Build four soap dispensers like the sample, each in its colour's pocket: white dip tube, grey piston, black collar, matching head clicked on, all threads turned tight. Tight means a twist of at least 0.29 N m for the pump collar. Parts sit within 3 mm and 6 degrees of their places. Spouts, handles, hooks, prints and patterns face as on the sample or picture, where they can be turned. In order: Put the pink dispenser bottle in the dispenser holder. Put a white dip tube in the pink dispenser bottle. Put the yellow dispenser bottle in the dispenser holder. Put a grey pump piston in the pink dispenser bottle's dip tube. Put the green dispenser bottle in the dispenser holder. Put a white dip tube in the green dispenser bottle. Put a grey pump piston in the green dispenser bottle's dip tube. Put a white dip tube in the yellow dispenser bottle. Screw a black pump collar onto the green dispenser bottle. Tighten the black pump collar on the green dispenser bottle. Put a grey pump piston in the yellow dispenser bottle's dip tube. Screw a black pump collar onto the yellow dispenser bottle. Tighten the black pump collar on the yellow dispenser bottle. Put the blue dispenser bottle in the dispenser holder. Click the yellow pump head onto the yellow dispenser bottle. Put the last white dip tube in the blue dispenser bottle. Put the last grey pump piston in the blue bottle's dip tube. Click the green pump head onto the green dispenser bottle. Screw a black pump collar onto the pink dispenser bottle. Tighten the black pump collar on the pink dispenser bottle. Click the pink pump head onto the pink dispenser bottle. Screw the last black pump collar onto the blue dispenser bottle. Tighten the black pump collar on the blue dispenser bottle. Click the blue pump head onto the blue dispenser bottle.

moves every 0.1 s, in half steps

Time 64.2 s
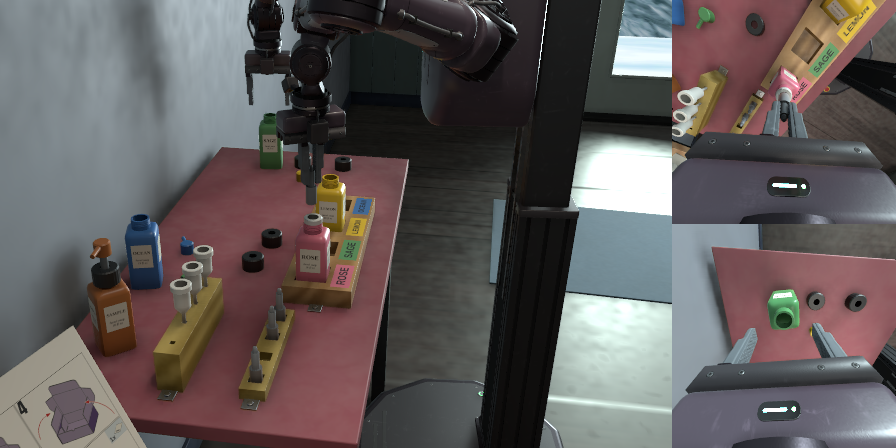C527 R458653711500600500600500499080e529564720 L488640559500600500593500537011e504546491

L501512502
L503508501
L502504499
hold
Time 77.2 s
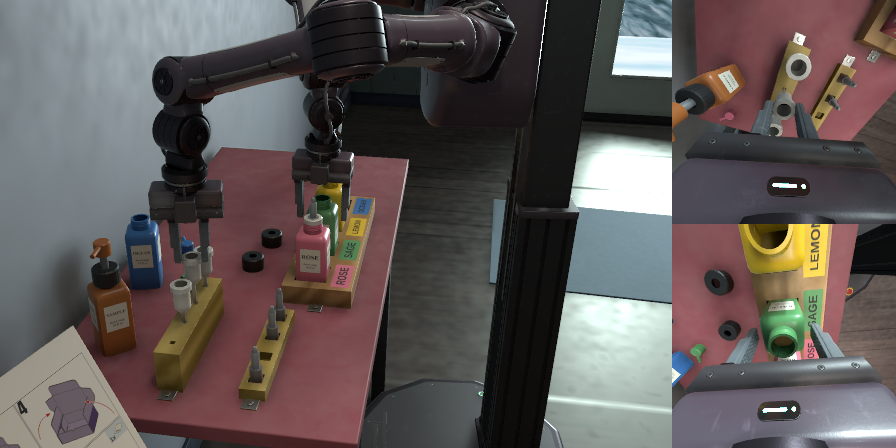C527 R493667582499600501599501485075e486567647 L441655517500600500599500510031e504559486

R503412507500498500500e508434516 L503406501
R500410533500490500500e514418535 L505390506
R496424563500480500500e517430565 L510386513e510444511
R492456592499474498500e517458589 L522392527e514430520
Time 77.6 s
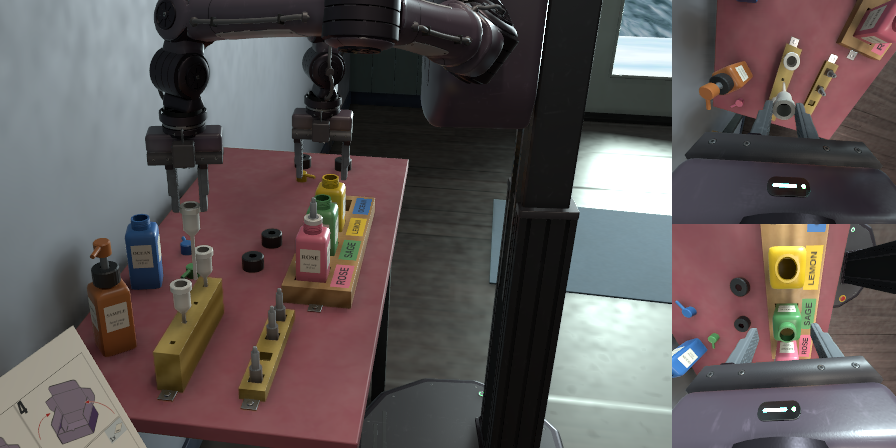C527 R493649591499600500600501495075e488552657 L443631518499600500599501510031e508550485

R490488611499470498491e522480600 L535402546499500498500e519428522
R490508615500466500500 L552424564e521436521
R491516612501464502500 L564446576e518452516
R492520610502460499500 L572470583e514462516
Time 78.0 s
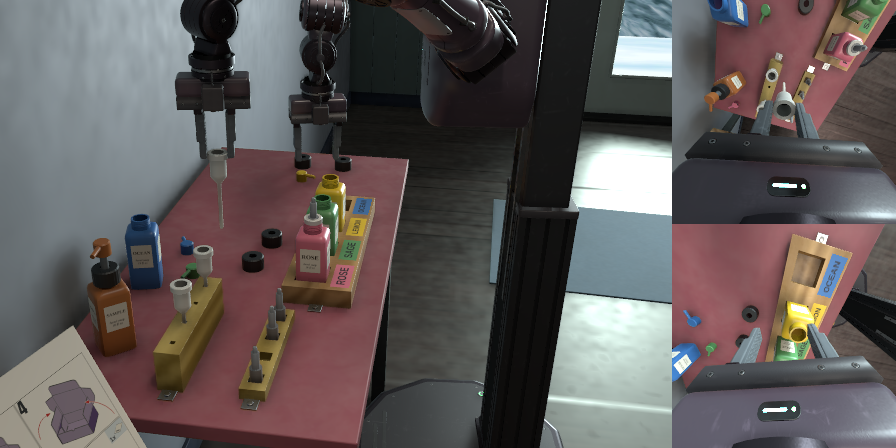C527 R490651613499600499598501518066e495549679 L452617531500600500599500510031e513536489

R490524611502458499500 L574486589e504472518
R490528611500456500500 L575498591e493484519
R491528612501454502500 L574506593e483490521
R490530611501454502500e560532582 L574512593e477492526
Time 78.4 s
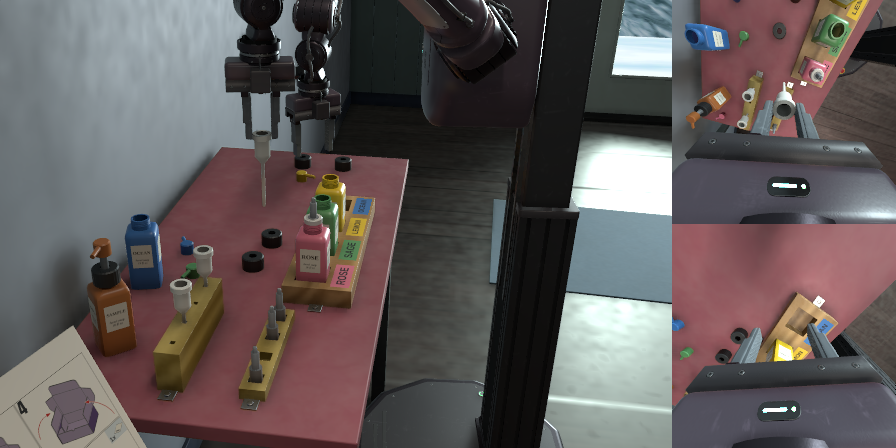C527 R487657640499600500585501553066e506550699 L470616553500600499599500510031e513531492

R489532609502454499500e567560586 L574516592e470492536
R490534611502454499500e574568578 L574518592e466492545
R490532611501454502500e576554564 L573520590e463490553
R491532608501454502500e574544549 L564518581
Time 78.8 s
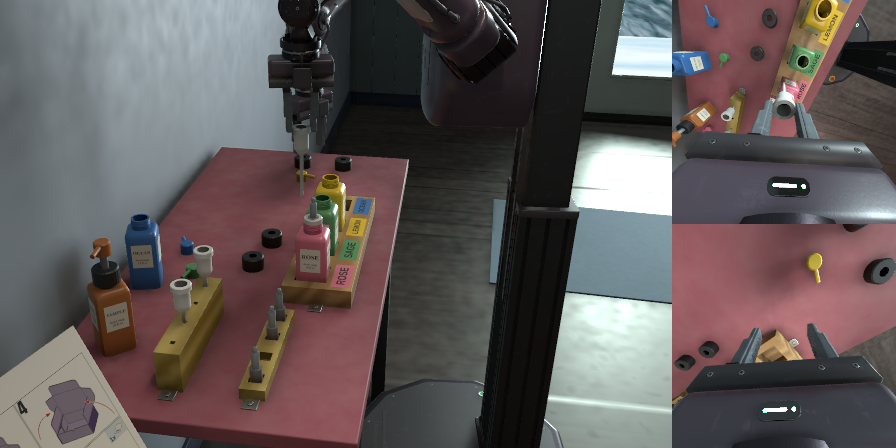C527 R484665665500600499562501578066e523563717 L486620572500600499599500510031e507529502

R491534608503456501500e566538538 L554514568
R490534606502458499500e557534528 L539510546
R489532604500460500500e550522521 L524506528
R491532604501464502500e540520515 L514504516
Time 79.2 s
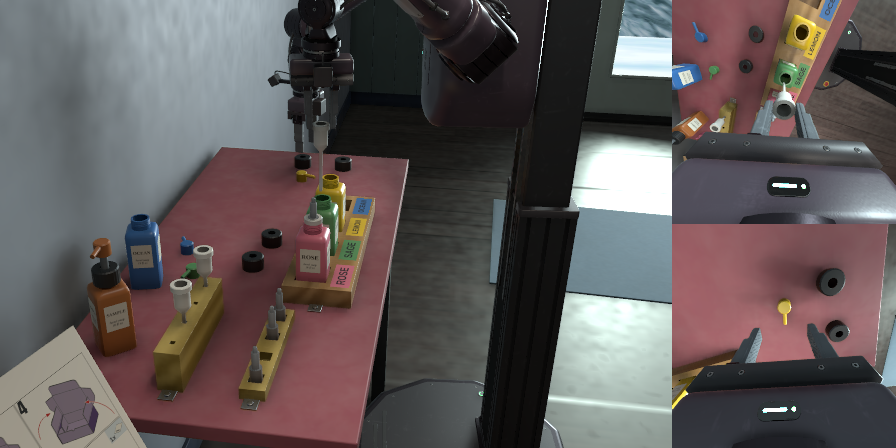C527 R482673689500600499535501594066e537570724 L493622582500600500599500510031e502527511

R490532602503468501500e527518511 L511502508
R493528589503474501500e515512504
R494522571501480502500
R495516551500488500500
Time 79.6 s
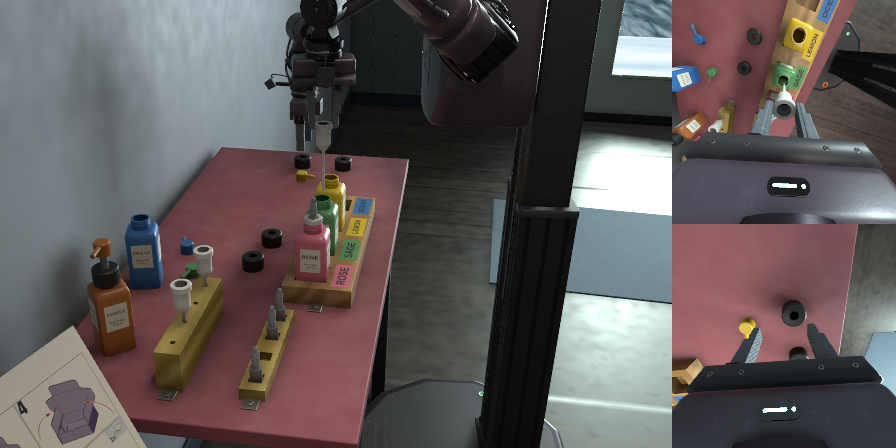C527 R480679708500600500518500598066e542573725 L493623582500600500599500510031e501527512

R497508532500492500500
R499504516
R502502508
hold
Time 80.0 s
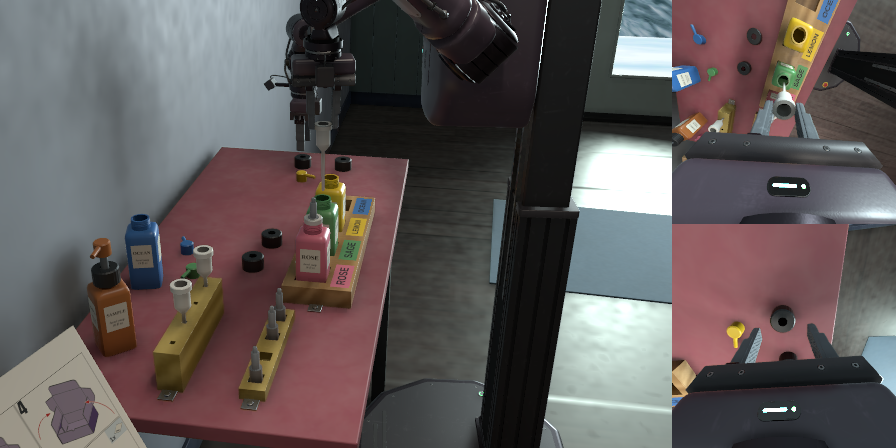C527 R479680712500600500516500599066e542573725 L493623582500600500599500510031e501527512

hold
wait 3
R500496496 L502500495
R499496494
L502500495
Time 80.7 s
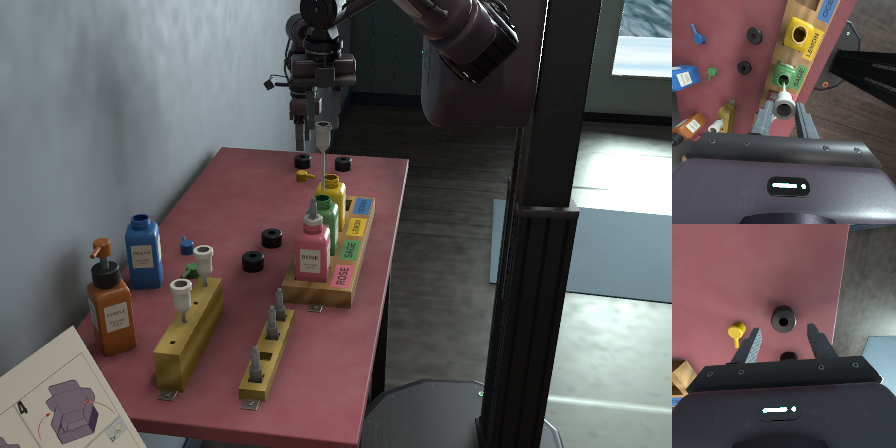C527 R479680711500600500516500599066e542573725 L493623582500600500599500510031e501528511

hold
hold
hold
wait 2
L502516499
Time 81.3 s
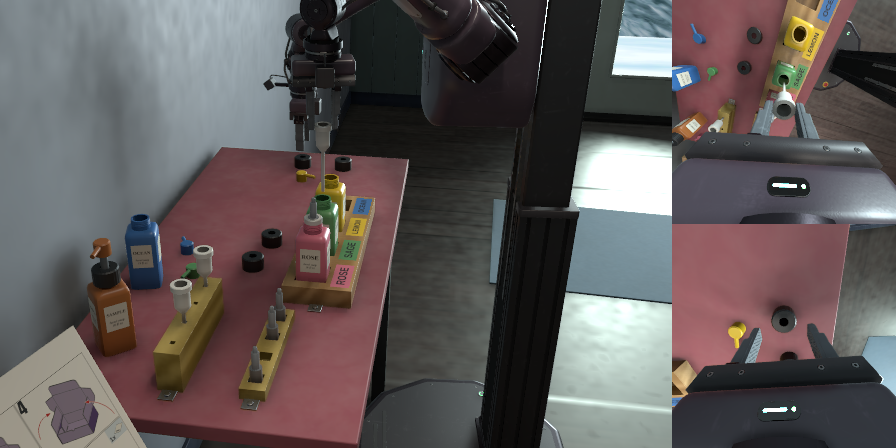C527 R479680711500600500516500599066e542573725 L493623582500600500599500510031e501528511

L502534499
L500554500
L501570502
L503578501e465534525
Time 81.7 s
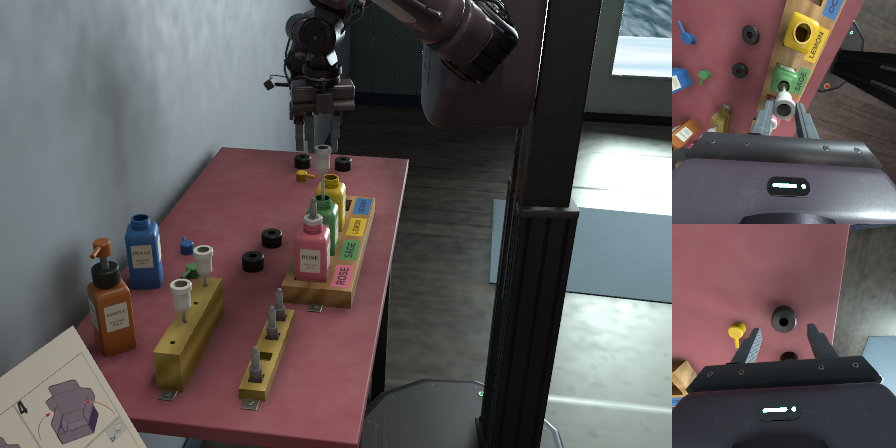C527 R479680711500600500516500599066e542573725 L493634582501600500599499510031e495533515

L502572499e470532525
L503556496e477528517
L503540496
L503530496
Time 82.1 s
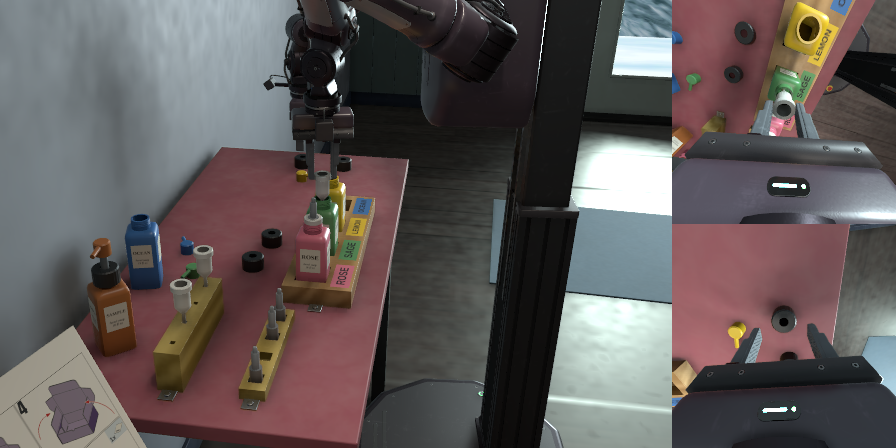C527 R479680711500600500516500599066e542573725 L493648582500600500599500510031e490539519

L504528498
L502530499
L502530499
L501532497
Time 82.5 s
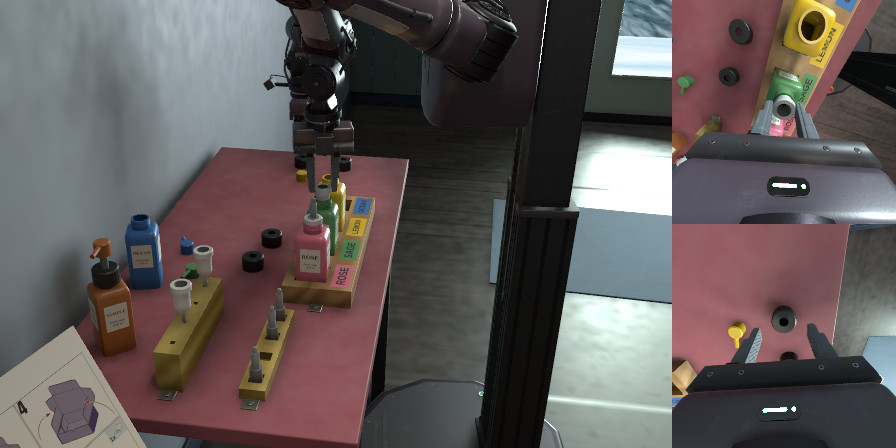C527 R479680711500600500516500599066e542573725 L493655583500600500599500510031e487544521

L501526497
L504516498
hold
hold
